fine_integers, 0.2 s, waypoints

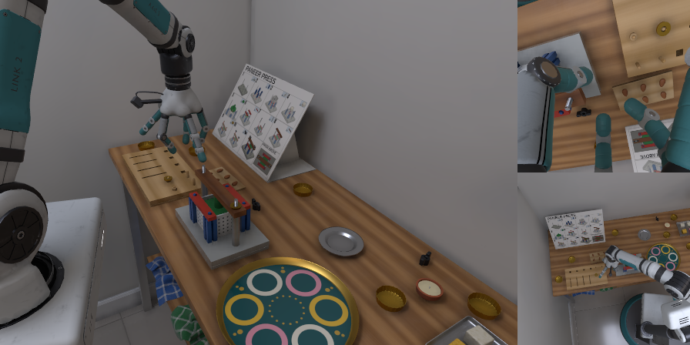R 337 449 1008, 0 0 -100, 81 59 0, 47, tips 0 -31 146, 112 -37 130, 18 26 146, -19 25 146, -111 -36 131. Base. Camera 282 -432 1416, 25 84 -49, 96 -27 3
33735,44884,100830,-14303,-27960,-48,4707,0,-3140,14620,11241,-3657,12956,1833,2566,14617,-1895,2538,14647,-11065,-3590,13124,0,0,0

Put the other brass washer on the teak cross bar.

31529,50623,100100,-14219,-27969,-89,4668,0,-3150,14619,11190,-3651,12987,1815,2559,14619,-1877,2496,14649,-11358,-3657,12795,-8,14,-1
